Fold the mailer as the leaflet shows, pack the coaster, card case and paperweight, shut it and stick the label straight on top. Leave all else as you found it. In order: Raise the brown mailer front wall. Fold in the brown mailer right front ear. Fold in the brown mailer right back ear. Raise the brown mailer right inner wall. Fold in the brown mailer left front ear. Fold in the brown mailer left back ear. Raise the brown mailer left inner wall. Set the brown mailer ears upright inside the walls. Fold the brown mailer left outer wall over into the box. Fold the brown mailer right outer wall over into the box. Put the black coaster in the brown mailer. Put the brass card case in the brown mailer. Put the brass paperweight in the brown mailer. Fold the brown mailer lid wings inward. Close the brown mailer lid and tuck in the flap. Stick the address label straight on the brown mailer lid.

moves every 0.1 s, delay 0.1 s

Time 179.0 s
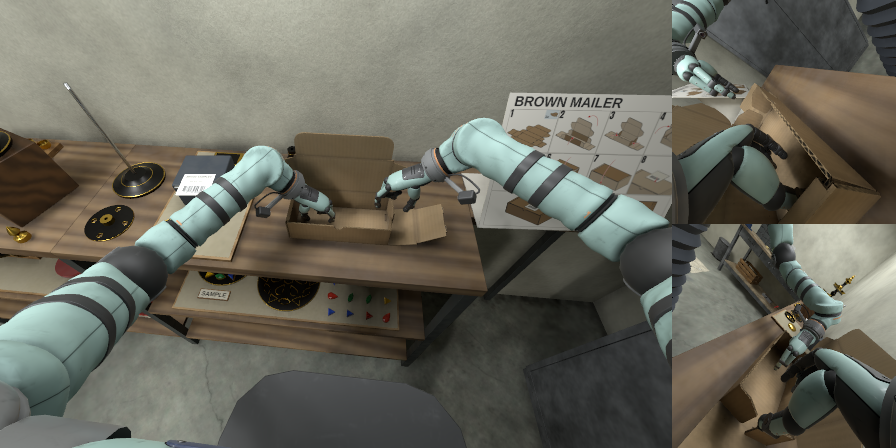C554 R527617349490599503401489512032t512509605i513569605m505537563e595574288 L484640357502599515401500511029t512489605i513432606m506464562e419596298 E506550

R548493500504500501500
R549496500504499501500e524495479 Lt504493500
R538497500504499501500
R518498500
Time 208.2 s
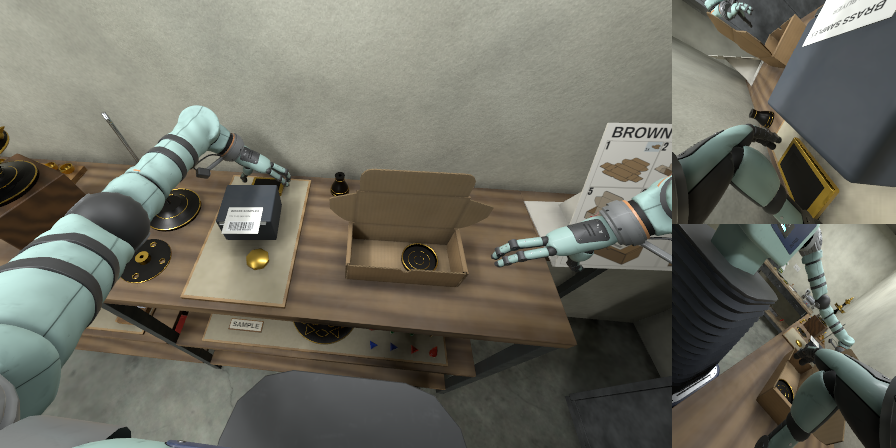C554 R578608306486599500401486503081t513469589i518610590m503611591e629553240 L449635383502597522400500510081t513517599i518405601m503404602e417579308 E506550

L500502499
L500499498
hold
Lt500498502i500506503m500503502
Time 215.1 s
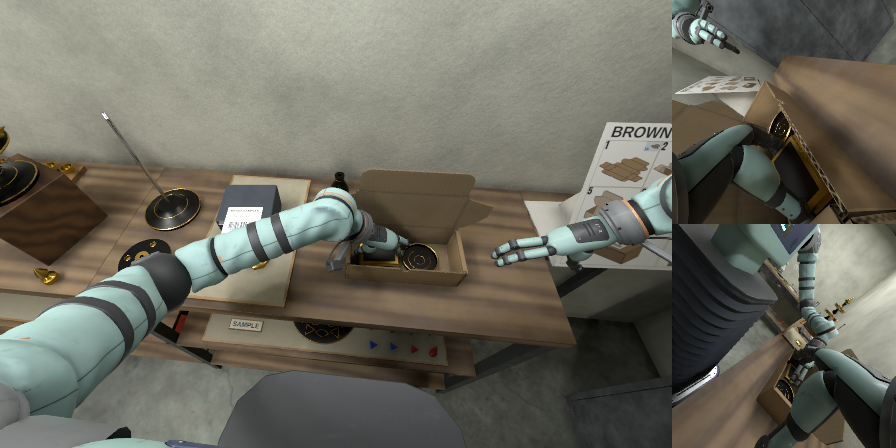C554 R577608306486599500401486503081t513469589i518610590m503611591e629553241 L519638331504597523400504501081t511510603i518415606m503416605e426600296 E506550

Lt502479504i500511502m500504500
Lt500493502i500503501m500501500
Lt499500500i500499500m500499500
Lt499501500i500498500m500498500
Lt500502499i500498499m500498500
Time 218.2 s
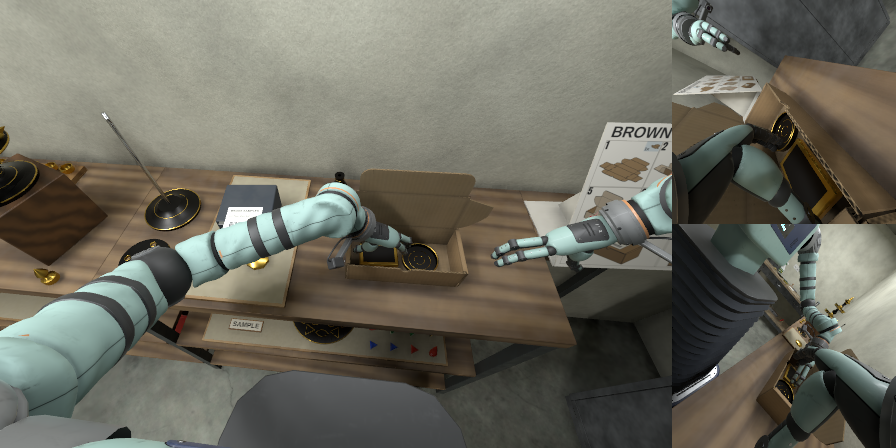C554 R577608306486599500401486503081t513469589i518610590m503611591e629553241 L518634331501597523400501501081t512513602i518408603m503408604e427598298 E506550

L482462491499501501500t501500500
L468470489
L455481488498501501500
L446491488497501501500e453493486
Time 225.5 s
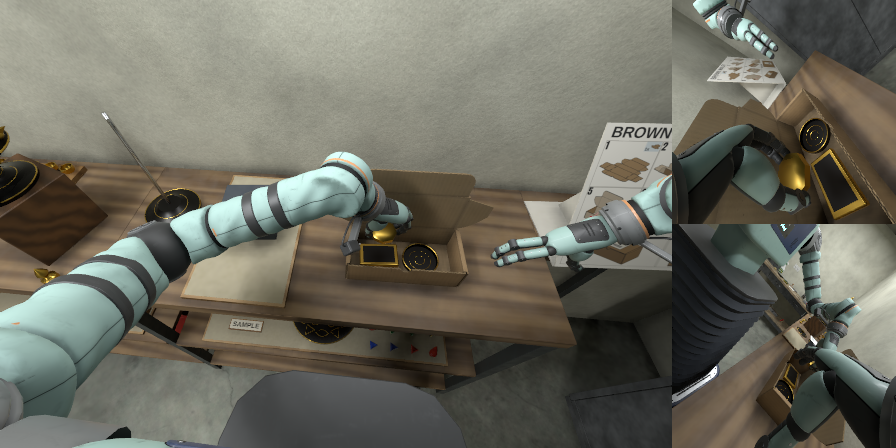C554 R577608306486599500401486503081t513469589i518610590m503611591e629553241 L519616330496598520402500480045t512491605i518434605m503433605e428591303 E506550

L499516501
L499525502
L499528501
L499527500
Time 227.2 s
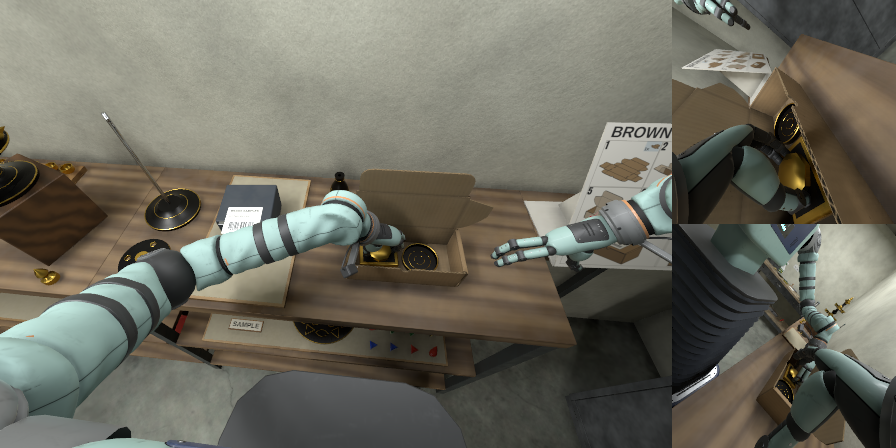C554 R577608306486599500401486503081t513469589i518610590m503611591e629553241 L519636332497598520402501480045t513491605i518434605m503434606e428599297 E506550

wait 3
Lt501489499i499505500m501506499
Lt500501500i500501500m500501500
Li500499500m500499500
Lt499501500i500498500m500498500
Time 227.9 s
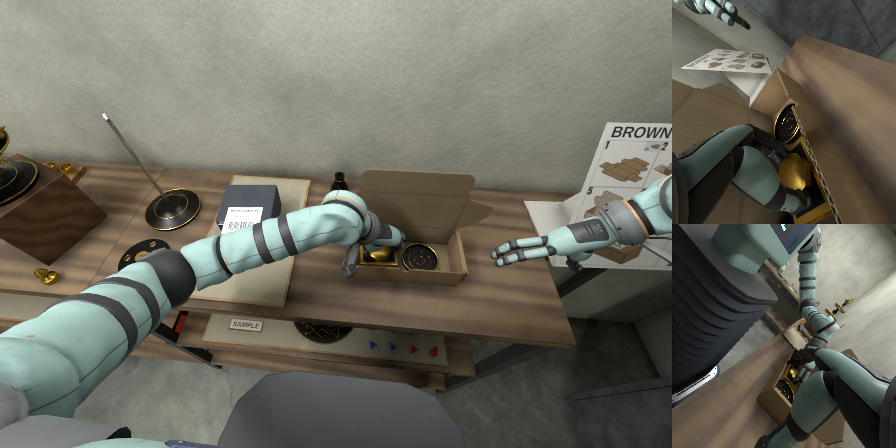C554 R577608306486599500401486503081t513469589i518610590m503611591e629553241 L519636332496598520402501480048t513493605i518433606m503433606e429599297 E506550

Lt500501500i500497500m500497500
Lt500502500i500497500m500497500
Lt500506500i500493500m500492500
Lt500504500
Lt500502500i500495500
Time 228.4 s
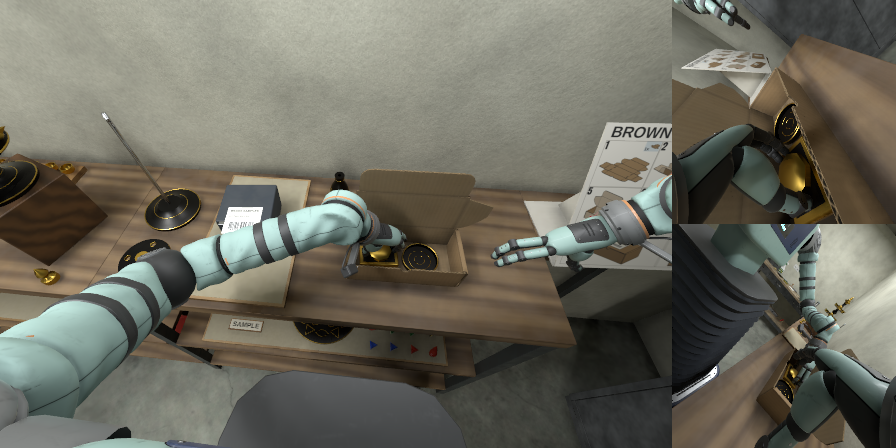C554 R577608306486599500401486503081t513469589i518610590m503611591e629553241 L519636332496598520402500480055t513496605i518429606m503428606e429599297 E506550

hold
Lt500499500
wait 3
R496493505502493498500t500502502i500497502m500497502 L498490498500500501500
R494487511503486496500t500508507i500491507m500491507 L498479498
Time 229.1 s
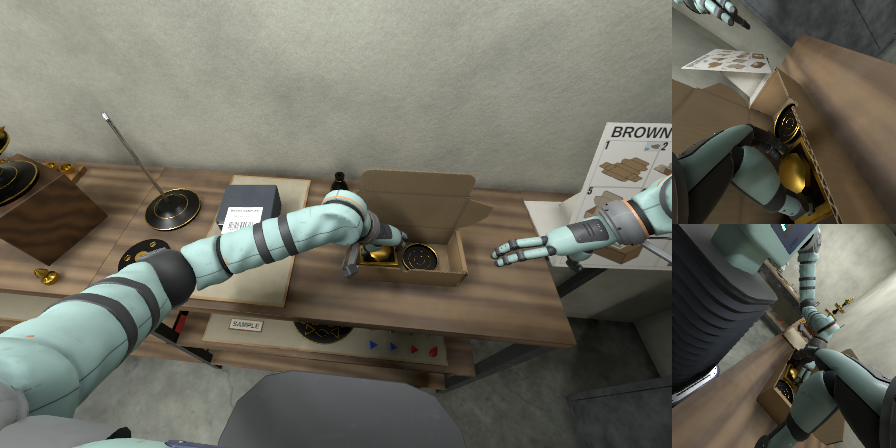C554 R577608306486599500401486503081t513469589i518610590m503611591e629553241 L519636332496598520402500480061t513498605i518424606m503424606e429599297 E506550

R493485514504484496500t500512509i500488509m500488509 L498468497
R492485514504484496500i500488508m500488508 L497460496500501500500
R492484513504484496500i500488508m500488508 L490458495500508501500
R493485513504484496500t500504502i500489506m500488505 L481459495499515502500
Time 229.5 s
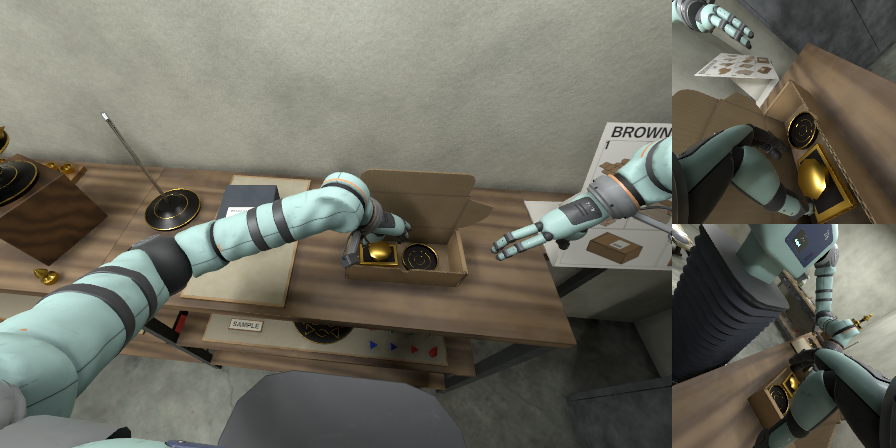C554 R575603312491600502403492479081t513479597i518599598m503599600e626556250 L519624330496598521402500481061t513498605i518424606m503424606e428594301 E506550

R493485513504484496500t500504503i500488505m500488504 L472464497499522504500
R492486513504484496500t500505503i500487502m500488501 L466468499499528505500e476473510
R492488514504484496500t500506503i500491501m500489500 L464470499498530505500
R492490516504484495500t500508503i500495500m500495500 L464471499498531505500
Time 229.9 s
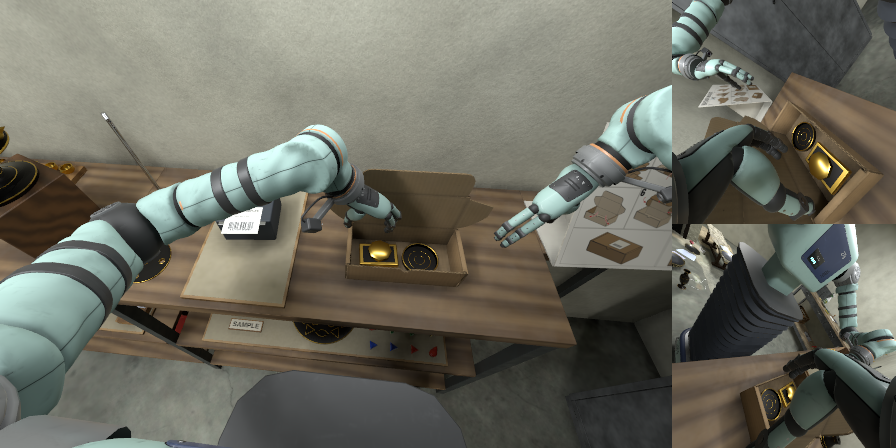C554 R573597318495600507410499456081t513484601i518584605m503585605e622555262 L508608329497598521401494512061t513498605i518424606m503423606e419582307 E506550

R491493518505484496500t500512503i500496500m500495500 L466473501498531505500
R490496519504484496500t500510502 L471476504498530505500
R490500519504485496500t500508501 L482483511498530505500
R490504520504487496500t500505500 L495493519498530505500
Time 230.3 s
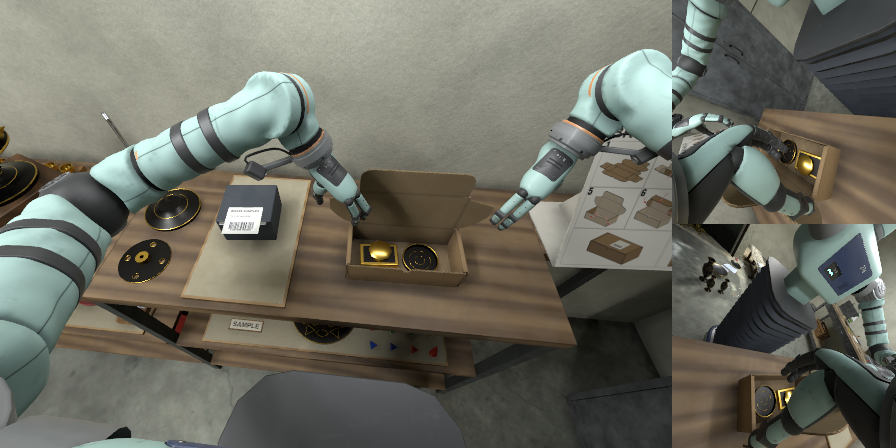C554 R569594326499599512424507435069t513496604i517577605m503577605e615555273 L494597330499598520417488555061t513498605i518424606m503423606e412570310 E506550

R490506520503488497500t500504500 L509502526499530505500
R491505518503489497500t500503500i500497500m500499500 L516507528499528504500
R494503510503493498500i501500500m500500501 L512506517500517503500
Ri500501500 L504501504
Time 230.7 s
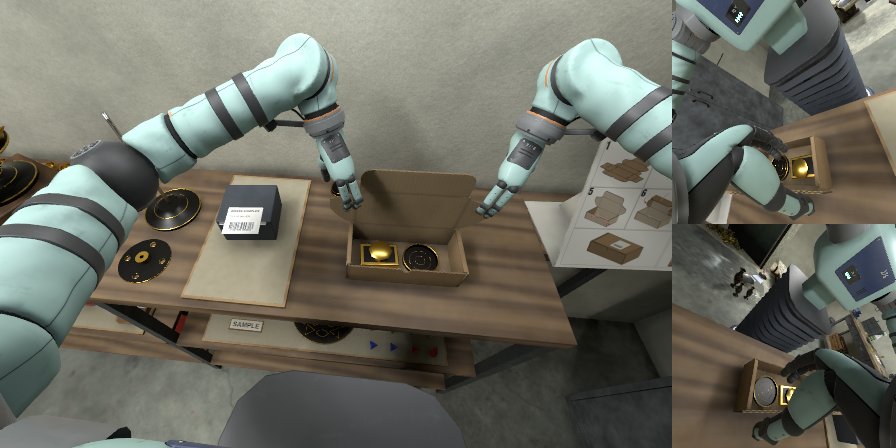C554 R565597335501599516439514422062t513501605i517576605m503576605e606556283 L496597340502599517451486586061t513498605i518424606m503423606e427563315 E506550

Ri500501500m500501500
L498498498
R499498499
R500500500t500502500i500497500m500497500 L499501500t500498500i500502500m500502500
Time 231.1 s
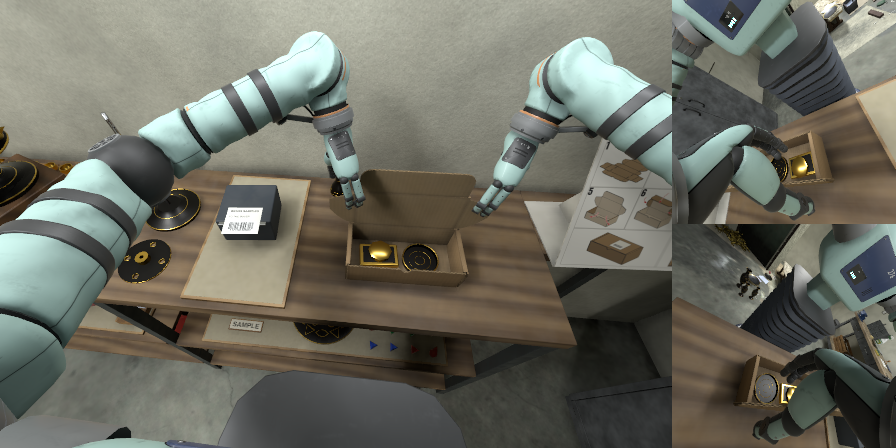C554 R565597336502598518440515421062t513502605i518576605m503576605e606556283 L497598342501598518455484588061t513498605i518424606m503423606e430562316 E506550

R500507501t500504500i500495500m500495500 L500507502t500496500i500504500m500505500
R500514501500501500500t500504500i500495500m500495500 L500514503500501500500t500496500m500505499
R500517500t500504500i500495500m500495500 L499517502t500496500i500504500m500505499
R499517500500501500500t500504500i500495500m500495500 L499517502t500496500i500504500m500505500
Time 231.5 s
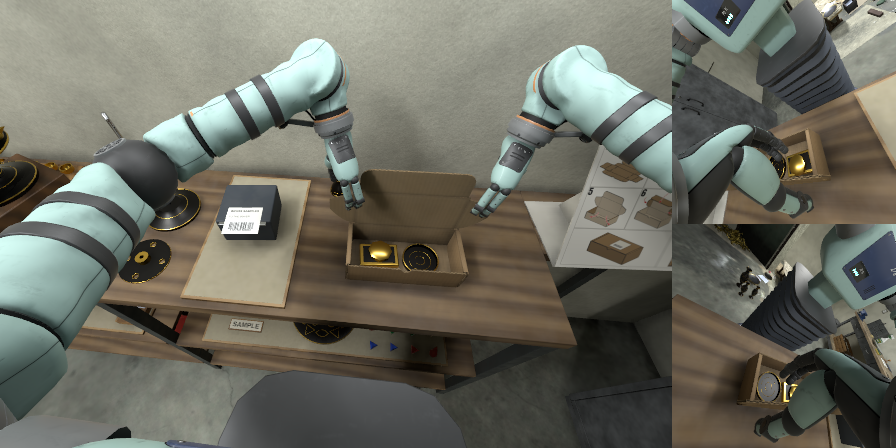C554 R565601337502598517440515422055t513505605i518572605m503572605e605558283 L498601343501598518455485588055t513495605i518427606m503427606e431564315 E506550

R499517500t500504500i500495500m500495500 L499517502500500499500t500496500i500504500m500505500
R500515500500501500500t500504500i500495500m500495500 L499516502t500496500i500504500m500505500
R499509499t500504500i500495500m500495500 L499509501500501500500t500496500i500504500m500505500
R499502499t500504500i500495500m500495500 Lt500496500i500505500m500505500
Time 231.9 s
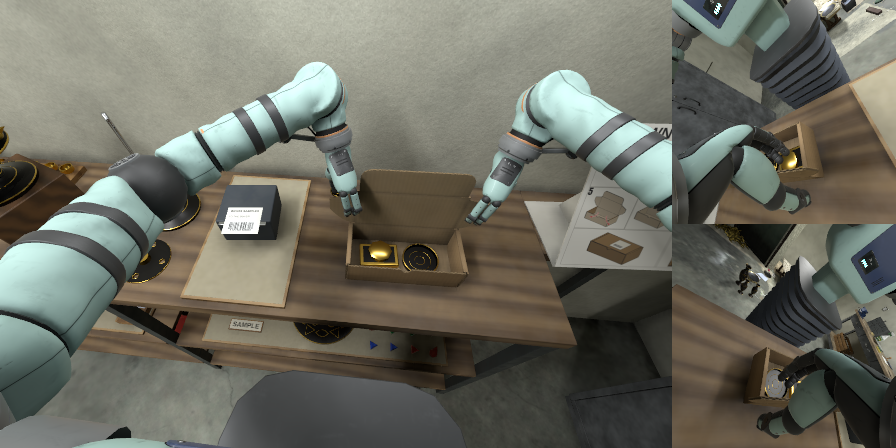C554 R565609337502599517439514422045t513509605i518566605m503567605e604563283 L498609344502598517455485588045t513490605i518432606m503433605e433569314 E506550

Rt500504500i500495500m500495500 Lt500496500i500505500m500505500
Rt500504500i500495500m500495500 Lt500496500i500506500m500505500
Rt500504500i500495500m500495500 Lt500496500i500506500m500505500
Rt500505500i500495500m500495500 Lt500495500i500506500m500505500
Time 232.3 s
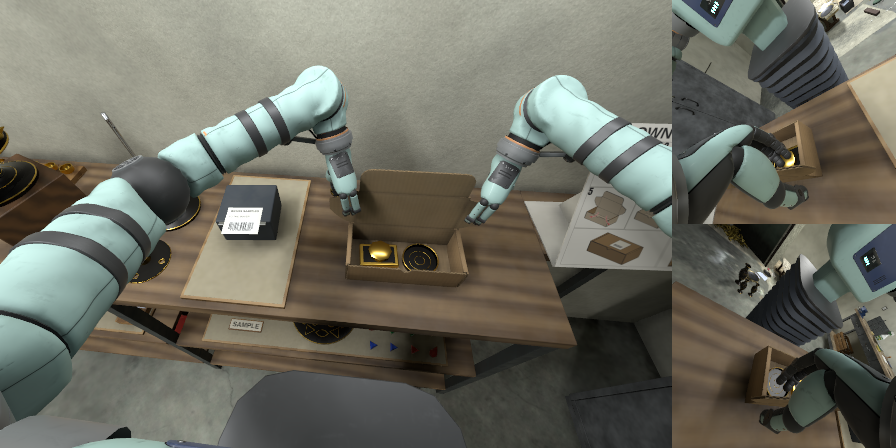C554 R565610337502599517439514422034t513514605i518560605m503560605e604564283 L497610344502598517456485589035t513486605i518438606m503439605e433569314 E506550

Rt500505500i500495500m500495500 Lt500495500i500506500m500505500
Rt500505500i500495500m500495500 Lt500495500i500506500m500505500
Rt500505500i500495500m500495500 Lt500495500i500506500m500505500
Rt500505500i500495500m500495500 Lt500495500i500506500m500501500
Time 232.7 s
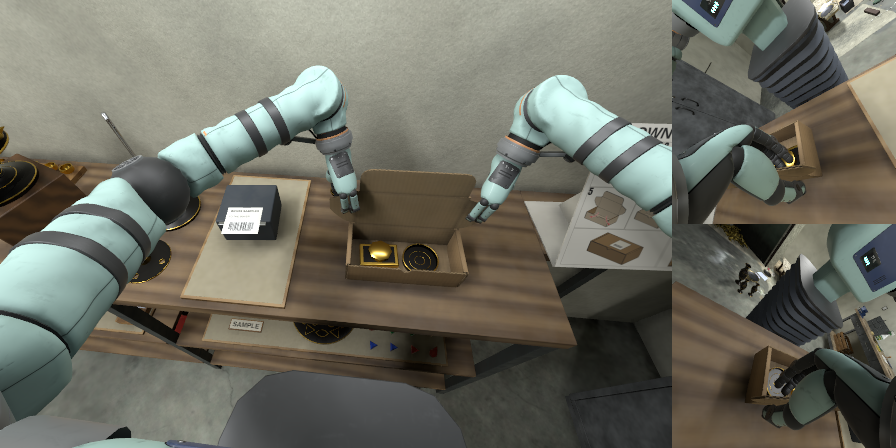C554 R565610337502599517439514422022t513519605i518554605m503554605e604564283 L497610344502598517456485589023t513481605i518445606m503445605e433569314 E506550

R499498499t500505500i500495500m500495500 Lt500495500i500506500
Rt499505500i500494500m500494500 Lt500495500i500507500
Rt499506500i500494500m500494500 Lt499494500i500507500
Rt500502500i500494500m500499500 Lt499494500i500506500
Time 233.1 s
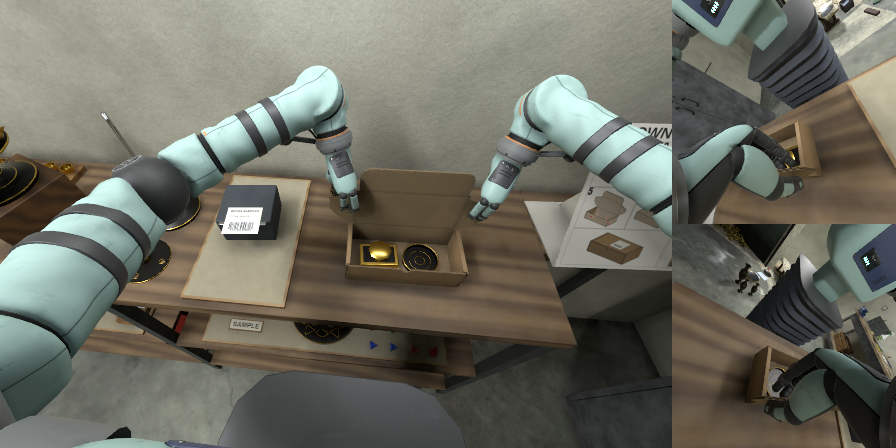C554 R565610337502599517439514422011t513525605i518548606m503548606e604564283 L497610344502598517456485589013t513475605i518452606m503446606e433569314 E506550

Rt501510497i500495498m500497498 Lt500494500i500504499
Rt502518493i499491495m501494496 Lt500494500
Rt503524490i499488493m501490495 Lt501495498i500504498m500502499
Rt503520491i499490494m501489494 Lt501487495i499510496m500505498
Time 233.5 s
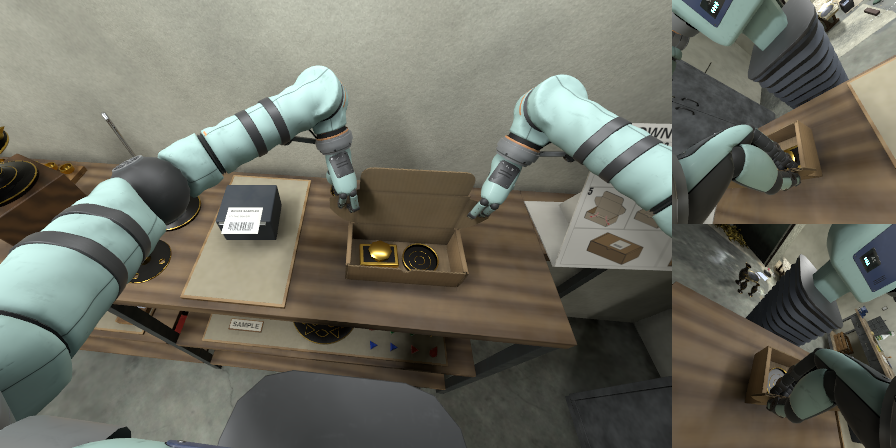C554 R565610337502599517439514422003t513529604i517540604m503548606e604564283 L497610345502598517456485589005t513469605i518457606m503446606e433569314 E506550

Rt503520492i500489495m500489495 Lt502480490i498516493m501508497
Lt503477489i498517492m501508497
Li498517492
Ri500489494
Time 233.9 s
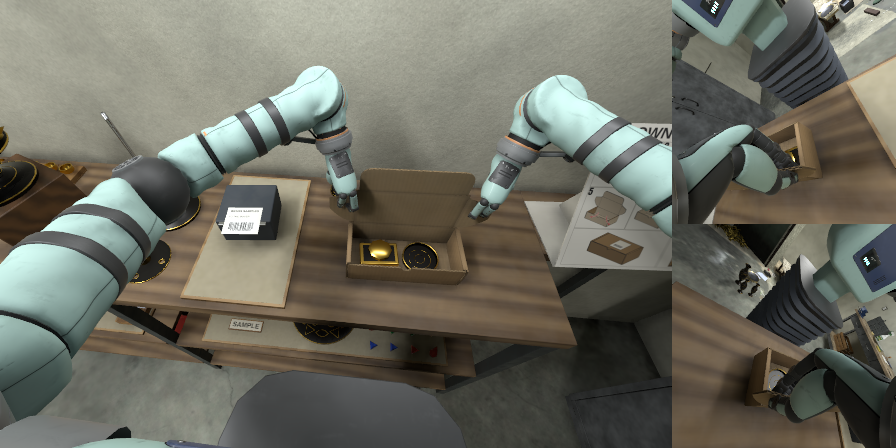C554 R565610337502599517439514422000t512530604i516540604m504546605e604564283 L497610344502598517456485589000t511467604i518459605m504449604e433569314 E506550

R499498498500502500500 L499498498500498499500t505478490m500505498e501505499
R498498495501509501500 L500499495501491498500
R497499492503516503500t504520491i499491495 L500499491502484497500
R497499490503518504500 L499499489502482496500
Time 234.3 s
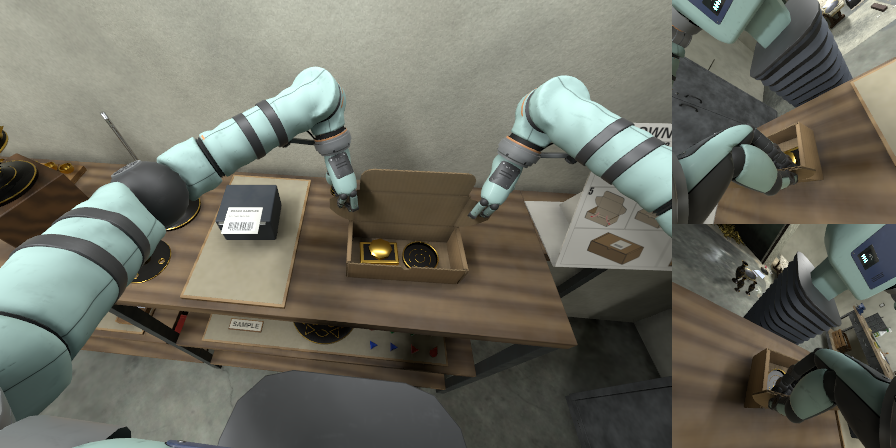C554 R565610336502598517434514426000t512530604i518539603m504546605e605564281 L498610344502598518451486586000t511467604i517459605m504450604e431571313 E506550

R497499490503518504500 L500499490502482496500
R496499492503518504500 L501499491503482496500
R496499493503518504500 L501500492503482495500
R496499493503519504500 L502500493502482495500t507477489
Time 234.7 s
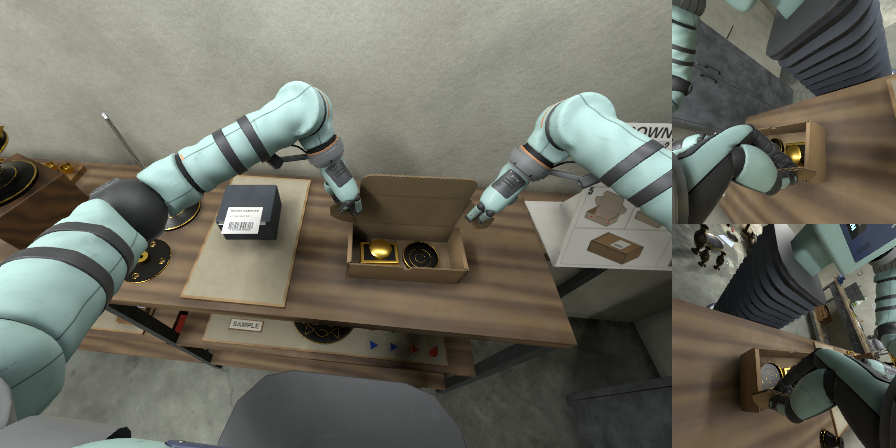C554 R564610333502598521416513448000t512531603i516540603m504546605e612567273 L498610340502598522428486568000t511467604i517460605m504450604e422577310 E506550

R495499493503519504500t504516494i500492496m500492496 L502499493502482495500
R494499494504518504500t503514495i500493497 L503499493503482495500
R494499494505517505500t503513495i501494497m500493496 L504499493504482494500
R493499494505517505500 L505500493504483494500
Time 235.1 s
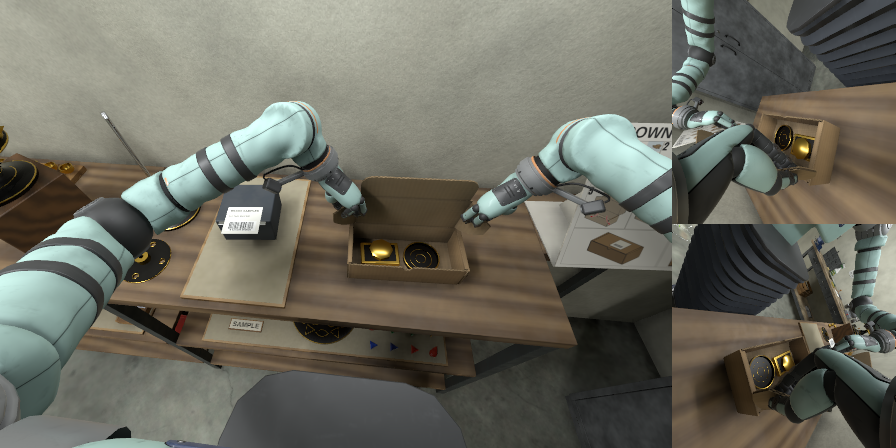C554 R562611331503597526404510474000t512530604i516540604m503545605e617570265 L499611338502596526411490545000t511467604i517460605m504450604e416581306 E506550

R492499494505517505500m501494497 L506500493504483494500e497516489
R492499495505517506500 L507499493504483494500e499518488
R491499496505517506500m501496498 L508500494504483493500
R490500497505517506500t501514495i498492497 L508500495504483493500
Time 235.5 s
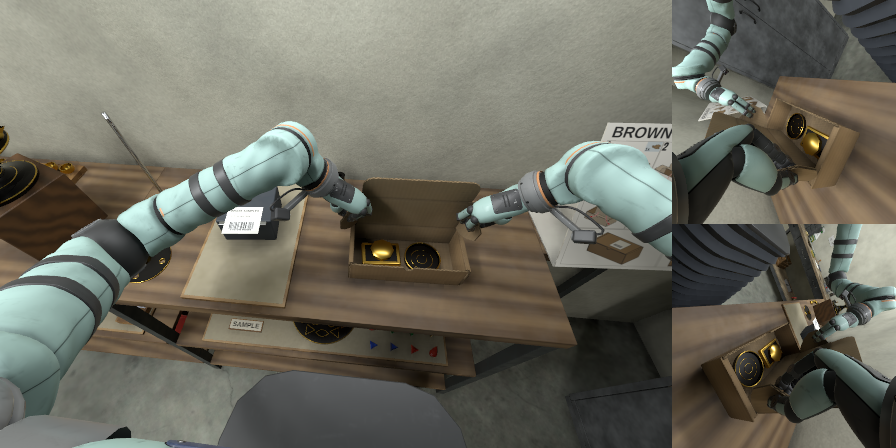C554 R559611330503595532400503501000t514530604i518541604m503543604e620573257 L502611336503595532402497520000t511467604i517459605m504451604e414588301 E506550

R490501496506516506500t501517494i498491496m500496498 L508501495505485494500
R493504493510510503500t501519492i498488494 L506504492510491495500t507476489m499501499
R495507490515504500500t501520491i500487492 L503507489515496497500
R497509487518500498500 L500509487518499499500
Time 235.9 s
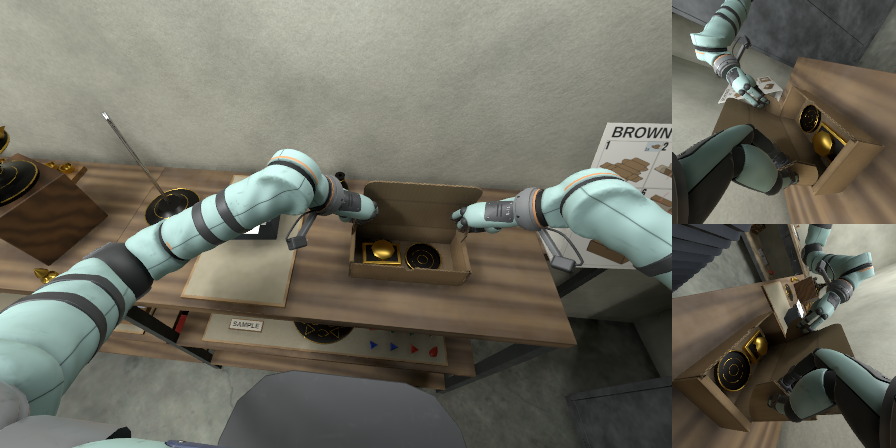C554 R556612328504591541403494522000t514531604i517541604m503541603e621576250 L505612334505591542400506499000t512467604i517459605m504453603e414596296 E506550

R497510487519498497500i498487493m501498499 L499510487519502500500
R498511488519497496500t501519492 L498511488519503500500
R499512488518497495500 L497512489519503501500t506477489m501502499
R499514489518497495500e489524468 L497514489519503502500
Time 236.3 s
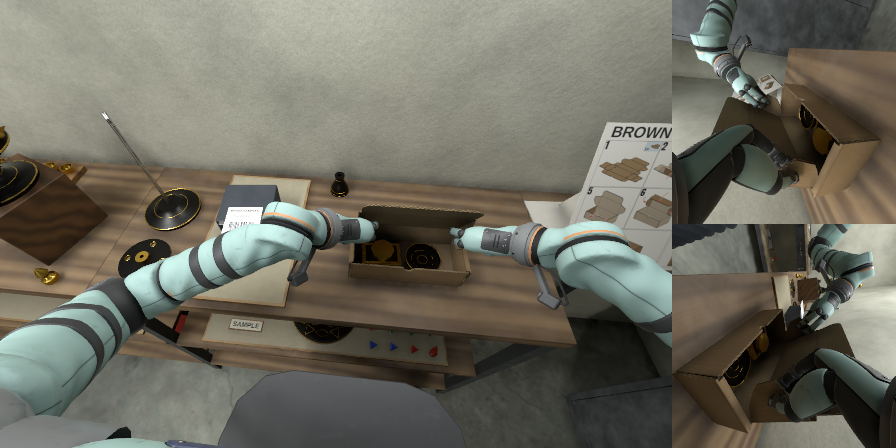C554 R555615325506576565402492519000t514531603i517542604m504541603e621585237 L505615330507576565400508501000t512467604i517458605m503453603e411604286 E506550

R499515491518497495500 L496516491520503502500
R500515492518498494500 L496516493520503502500
R500515493517498494500 L495515494517502502500t505479490i498519491
R500509496510499496500 L496510496510501502500
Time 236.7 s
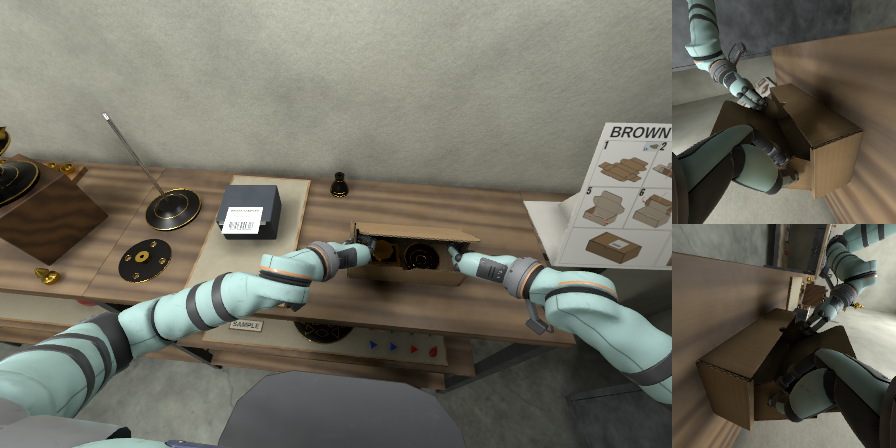C554 R555621322508555583401494513000t514531603i518541604m504542604e616593224 L504621327509554583400505507000t513466604i517457606m504453603e408611275 E506550

hold
Rt500516494i499489494m500498499
Rt500512496i499491496m499499500 L498502500
Ri500490495 L499499499500500500500
